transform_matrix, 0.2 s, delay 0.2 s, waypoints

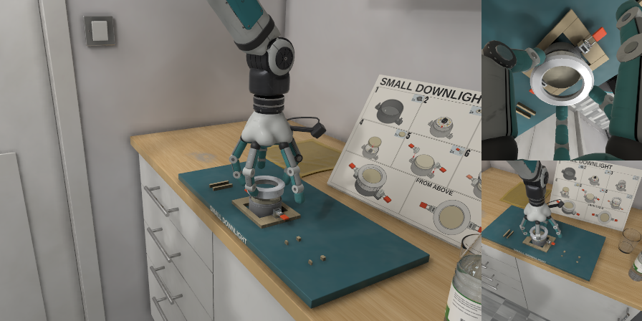R 640 177 85, 0 0 -100, -100 0 0, 74, tips 0 -44 146, 90 -29 145, 27 37 146, -27 37 147, -93 -30 144. Camera 306 -540 426, 34 87 -35, 93 -36 1
matrix: 0.005 -1.000 0.002 0.640 -1.000 -0.005 0.000 0.177 0.000 -0.002 -1.000 0.085; gripper: 0.074; thumb: 0.000 -0.044 0.146; index: 0.090 -0.029 0.145; middle: 0.027 0.037 0.146; ring: -0.027 0.037 0.147; little: -0.093 -0.030 0.144

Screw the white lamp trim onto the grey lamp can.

matrix: 0.005 -1.000 0.000 0.641 -1.000 -0.005 -0.004 0.176 0.004 0.000 -1.000 0.075; gripper: 0.060; thumb: 0.000 -0.031 0.143; middle: 0.019 0.026 0.143; ring: -0.019 0.026 0.144; little: -0.091 -0.029 0.145
